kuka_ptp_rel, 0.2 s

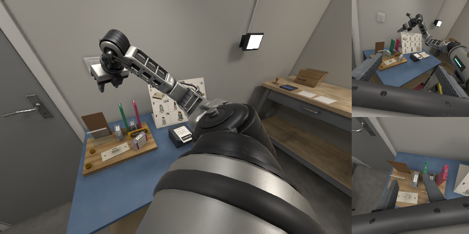R joints 51 57 -19 110 -131 99 38, 517 -389 367, 66 -17 -73, -26 -97 -1, 50. L joints 41 54 6 102 -45 89 -32, 375 247 496, 7 -98 -16, -99 -8 7, 110. Torso joints 470. Base. Head -66 37. Camera 76 -79 557, 33 -73 -60, -91 -41 0

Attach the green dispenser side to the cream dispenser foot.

R: PTP_REL {A1 1.77, A2 -2.84, A3 -3.98, A4 -7.13, A5 -5.14, A6 0.90, A7 2.68}
